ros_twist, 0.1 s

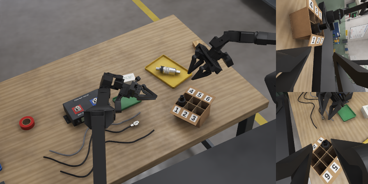R 385 -60 221, 8 67 -74, 99 -12 0, 34. L 433 88 123, -64 -71 -28, -53 14 83, 40. Camera -597 593 1357, 64 -27 -72, -44 -90 -5

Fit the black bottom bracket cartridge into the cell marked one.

finished: true
